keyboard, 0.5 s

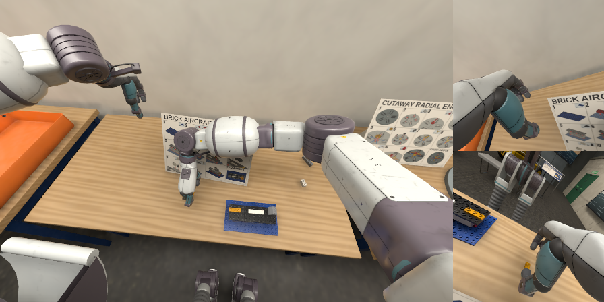R -141 676 258, 1 100 0, -21 0 -98, 33, tips 23 21 137, 24 95 139, 9 54 92. L -321 384 481, 0 100 0, 24 0 -97, 69, tips 21 -13 153, 30 -103 155, 6 -102 154. Base. Camera 734, 0 81 58, 100 0 0

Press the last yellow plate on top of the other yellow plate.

R> a16 f31 w6 x1 L> x1
